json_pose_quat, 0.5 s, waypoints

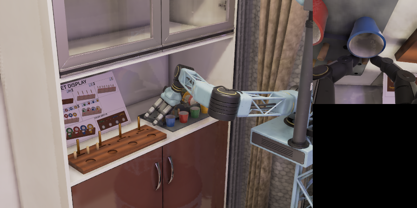R 657 354 58, 40 15 -91, -24 97 6, 21, tips 0 -23 176, 30 125 157, 0 21 178, -30 125 157. Camera -949 1700 970, 72 -58 -37, -63 -77 -1
{"arm": {"position": [0.657, 0.354, 0.058], "rotation": [0.210, -0.114, 0.969, 0.055], "gripper": 0.021, "thumb": [0.000, -0.023, 0.176], "index": [0.030, 0.125, 0.157], "middle": [0.000, 0.021, 0.178], "ring": [-0.030, 0.125, 0.157]}}

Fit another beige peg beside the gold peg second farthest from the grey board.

{"arm": {"position": [0.657, 0.354, 0.057], "gripper": 0.009, "thumb": [0.000, -0.017, 0.176], "middle": [0.000, 0.014, 0.178], "ring": [-0.030, 0.124, 0.158]}}
